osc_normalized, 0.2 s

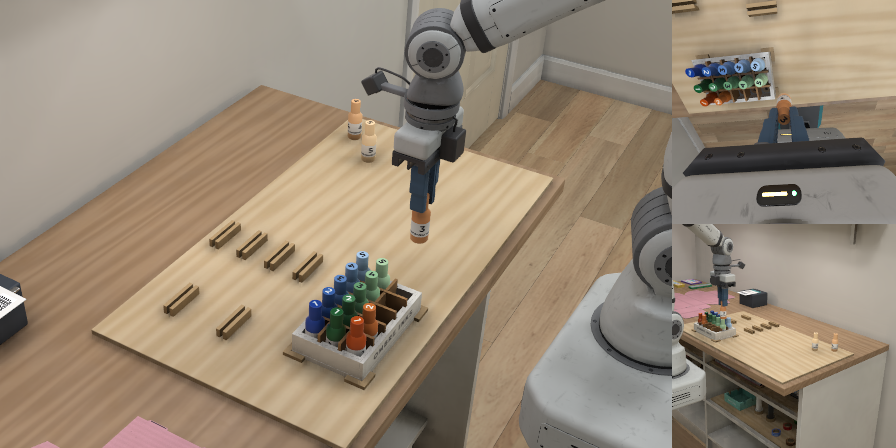R 372 116 180, 0 0 -100, 4 -100 0, 16. Camera -103 1093 894, 43 -69 -58, -84 -55 3

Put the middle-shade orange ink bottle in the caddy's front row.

[-0.015, 0.282, -0.010, 0.000, 0.000, 0.000, 1.00]
